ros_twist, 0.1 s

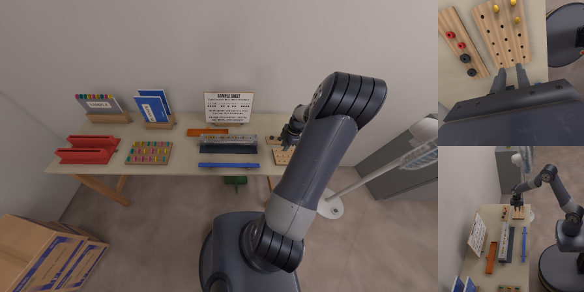R 495 -198 102, 0 0 -100, -100 1 0, 24. Base. Head 0 52. Camera 16 153 723, 62 0 -79, 0 -100 0

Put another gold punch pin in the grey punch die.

twist: {linear: {x: -0.094, y: -0.215, z: -0.043}, angular: {x: 0.00, y: 0.00, z: 0.00}}
gripper: {position: 0.024}
cmd_vel: {linear: {x: 0.000, y: 0.000}, angular: {z: 0.00}}
head: {pan: 0.00, tilt: 0.00}
